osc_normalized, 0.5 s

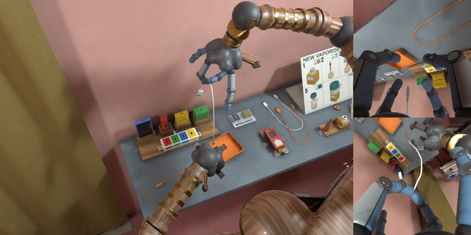R 635 40 534, 14 34 -93, -2 94 34, 0, tips 0 -8 164, 115 0 177, 0 8 164, -115 0 177. L 555 87 153, 38 -31 -87, -3 94 -35, 75, tips 0 47 179, 48 0 179, 0 -48 179, -48 0 179. Base. Camera -44 514 1425, 54 -27 -80, -51 -86 -6

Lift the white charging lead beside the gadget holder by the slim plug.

[0.005, -0.089, 0.000, 0.000, 0.005, -0.663, 0.99, 0.000, 0.000, 0.000, 0.000, 0.000, 0.000, 0.000, 0.000, 0.000, 0.000, 0.000, 0.000, 0.145, -0.220, 0.143, -0.003, -0.006, 0.242, 0.56, 0.000, -0.076, 0.001, -0.066, 0.000, 0.001, 0.000, 0.067, 0.001, 0.066, 0.000, 0.001, 0.000, 0.000, 0.000]
